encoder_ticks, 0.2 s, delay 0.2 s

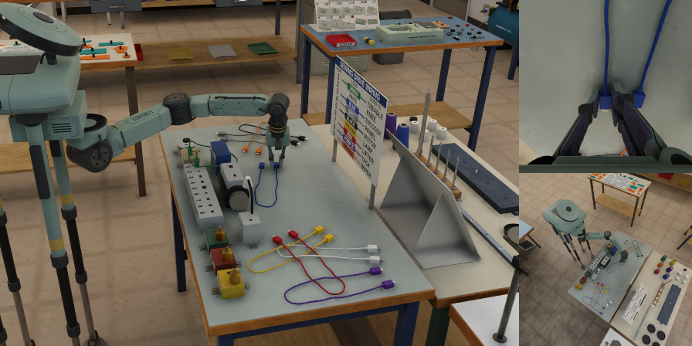R joints -40 97 87 64 -88 -98 -105, 867 121 23, 2 13 -99, -99 15 0, 18. Torso joints 579. Base. Camera 468 -1781 1060, 15 86 -49, 99 -17 1
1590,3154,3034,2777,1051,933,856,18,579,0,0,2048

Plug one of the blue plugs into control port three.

1600,3177,3013,2755,1043,903,868,8,579,0,0,2048
